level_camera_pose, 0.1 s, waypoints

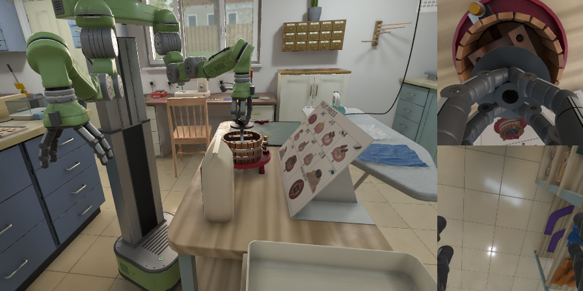R -372 247 562, 0 100 0, 100 0 5, 126, tips 18 -74 147, 18 74 147, -18 74 147, -18 -74 147. L 84 259 923, 0 100 0, 45 0 89, 0, tips 20 3 146, 18 -6 147, -18 -7 146, -18 7 147. Base. Camera 462, -1 37 93, 100 3 0
R407562390500600500600500505126t500500500i500500500m500500500r500500500 L521565481500600500545500589000t500500500i500500500m500500500r500500500 B500500500

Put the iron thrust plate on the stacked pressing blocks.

R407562391500600500600500505126 L521568481500600500545500589000t498485492i500526486m500522488r500476487
